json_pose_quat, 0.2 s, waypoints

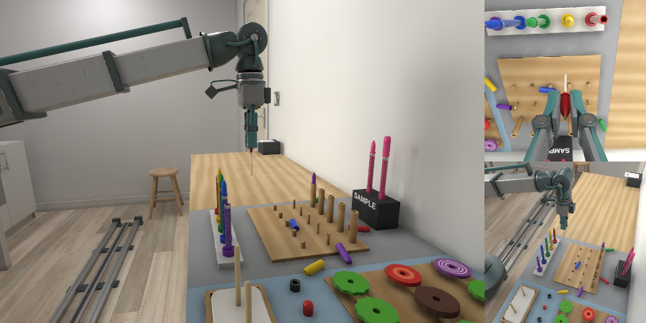R 822 50 1041, 0 0 -100, -2 100 -1, 10. Base. Camera 701 -599 1141, 15 96 -22, 99 -15 -2
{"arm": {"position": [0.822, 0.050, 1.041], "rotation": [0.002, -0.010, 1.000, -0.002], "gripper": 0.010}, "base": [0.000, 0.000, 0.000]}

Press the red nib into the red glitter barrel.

{"arm": {"position": [0.745, 0.104, 1.041], "rotation": [0.000, -0.011, 1.000, 0.000], "gripper": 0.000}, "base": [0.000, 0.001, 0.000]}
